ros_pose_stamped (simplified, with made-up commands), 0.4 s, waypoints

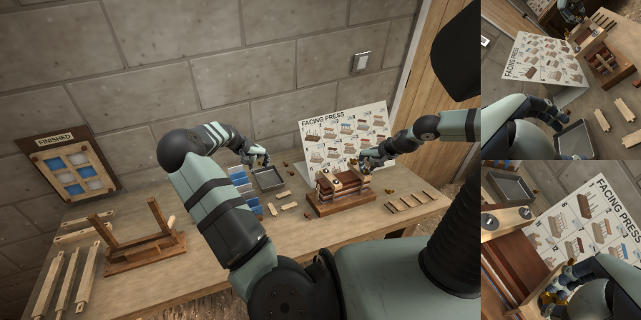R 562 -177 167, 0 -1 -100, 94 34 0, 8, tips 12 27 105, 21 46 105, 6 48 105, -8 36 47. L 581 208 219, 1 0 -100, -54 84 0, 41, tips 13 -12 105, 20 -66 105, 5 -66 105, -8 -34 55. Base. Camera -93 236 779, 79 4 -61, -4 -99 -12
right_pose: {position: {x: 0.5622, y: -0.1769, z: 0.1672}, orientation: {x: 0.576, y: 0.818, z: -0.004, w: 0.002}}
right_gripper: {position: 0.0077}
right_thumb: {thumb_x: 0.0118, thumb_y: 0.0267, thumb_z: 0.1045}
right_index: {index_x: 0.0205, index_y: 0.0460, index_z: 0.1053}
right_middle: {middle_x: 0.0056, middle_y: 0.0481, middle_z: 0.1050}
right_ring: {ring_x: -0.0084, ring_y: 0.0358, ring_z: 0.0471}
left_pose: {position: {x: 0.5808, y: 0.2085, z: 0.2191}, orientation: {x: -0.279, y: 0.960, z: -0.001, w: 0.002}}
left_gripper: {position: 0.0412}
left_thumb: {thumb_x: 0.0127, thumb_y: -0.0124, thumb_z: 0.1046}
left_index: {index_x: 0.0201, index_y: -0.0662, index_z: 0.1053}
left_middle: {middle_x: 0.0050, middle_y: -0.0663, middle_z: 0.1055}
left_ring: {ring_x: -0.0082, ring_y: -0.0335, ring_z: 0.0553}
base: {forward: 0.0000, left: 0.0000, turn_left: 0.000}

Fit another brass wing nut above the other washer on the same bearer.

right_pose: {position: {x: 0.5626, y: -0.1786, z: 0.1664}, orientation: {x: 0.861, y: 0.508, z: -0.003, w: 0.003}}
right_gripper: {position: 0.0000}
right_thumb: {thumb_x: 0.0161, thumb_y: 0.0386, thumb_z: 0.1011}
right_index: {index_x: 0.0180, index_y: 0.0375, index_z: 0.1023}
right_middle: {middle_x: 0.0046, middle_y: 0.0410, middle_z: 0.1020}
right_ring: {ring_x: -0.0084, ring_y: 0.0352, ring_z: 0.0471}
left_pose: {position: {x: 0.5814, y: 0.2091, z: 0.2190}, orientation: {x: -0.279, y: 0.960, z: -0.001, w: 0.002}}
left_gripper: {position: 0.0414}
left_thumb: {thumb_x: 0.0129, thumb_y: -0.0125, thumb_z: 0.1047}
left_index: {index_x: 0.0198, index_y: -0.0665, index_z: 0.1053}
left_middle: {middle_x: 0.0050, middle_y: -0.0667, middle_z: 0.1054}
left_ring: {ring_x: -0.0082, ring_y: -0.0336, ring_z: 0.0549}
base: {forward: 0.0001, left: 0.0000, turn_left: 0.000}
